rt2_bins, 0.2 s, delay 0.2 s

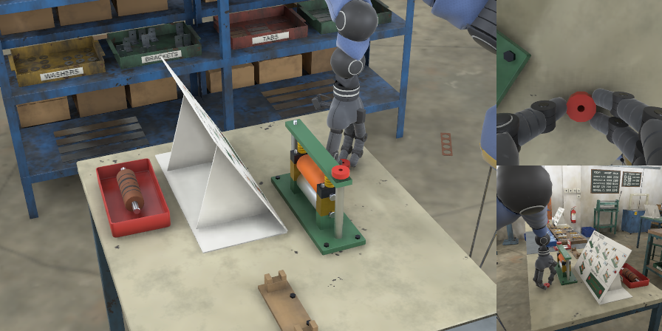R 490 -287 23, 1 0 -100, -91 -42 -1, 27, tips 0 -25 177, 15 24 178, -15 24 178. Base. Camera 1438 1013 1034, -39 -75 -54, -87 48 -3

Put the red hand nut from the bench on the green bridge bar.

0 128 128 131 128 128 129 239 128 129 128 128 126 128 128 126 128 128 128 128
